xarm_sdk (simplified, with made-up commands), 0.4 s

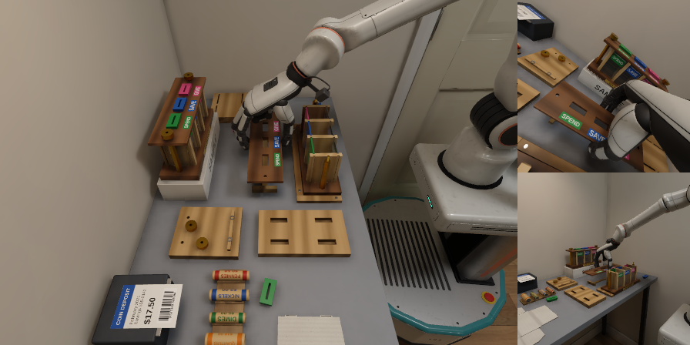R 665 41 92, 1 0 -100, 100 8 1, 84, tips 21 14 177, 34 119 178, 9 119 178, -14 60 80, -30 55 75. Base. Camera 609 644 620, 9 -67 -73, -99 -10 -3
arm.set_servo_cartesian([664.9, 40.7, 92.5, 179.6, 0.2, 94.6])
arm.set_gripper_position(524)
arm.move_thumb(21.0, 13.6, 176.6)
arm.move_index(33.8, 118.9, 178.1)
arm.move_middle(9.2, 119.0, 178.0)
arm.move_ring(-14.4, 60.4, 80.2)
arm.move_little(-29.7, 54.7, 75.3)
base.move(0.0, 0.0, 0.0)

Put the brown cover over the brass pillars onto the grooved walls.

arm.set_servo_cartesian([606.6, 29.6, 156.0, 179.7, 0.2, 94.6])
arm.set_gripper_position(431)
arm.move_thumb(23.3, 42.5, 173.4)
arm.move_index(32.5, 103.6, 177.1)
arm.move_middle(8.9, 104.6, 175.9)
arm.move_ring(-14.7, 60.8, 79.2)
arm.move_little(-28.7, 55.5, 75.5)
